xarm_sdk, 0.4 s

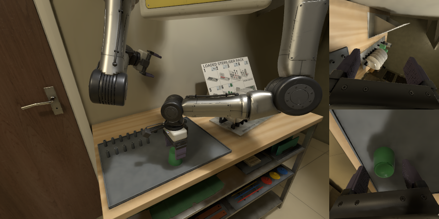R -68 75 69, 0 0 -100, 78 62 0, 72. L 276 248 310, 65 -61 -45, 24 -39 89, 94. Base. Camera -530 -31 474, 86 25 -45, 25 -97 -6
right.set_servo_cartesian([-67.9, 74.8, 69.3, -179.9, 0.1, 128.4])
right.set_gripper_position(654)
left.set_servo_cartesian([276.5, 248.1, 309.5, 116.8, -6.2, 43.9])
left.set_gripper_position(850)
base.move(0.0, 0.0, 0.0)

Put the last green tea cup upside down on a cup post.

right.set_servo_cartesian([-68.0, 74.9, 47.1, -179.9, 0.0, 128.4])
left.set_servo_cartesian([276.5, 248.2, 309.6, 116.8, -6.2, 43.9])
